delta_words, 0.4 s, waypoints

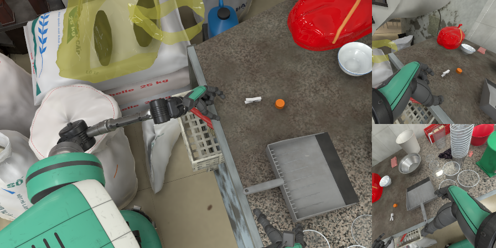R 168 964 146, -7 62 78, 86 44 -27, 96, tips 15 -12 123, 21 106 124, 4 106 125, -13 107 122, -28 104 102. L 46 1169 544, 75 64 -19, -24 -1 -97, 42, tips 15 -9 124, 15 -87 125, 6 -44 75, -10 -40 66, -22 -39 59. Camera 2001, -5 92 38, 100 5 0

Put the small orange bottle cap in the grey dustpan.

R right 0 L right 80 up 8 away 31 cw 19 close 6t500496500i500505500m500500499r500500500l500500500
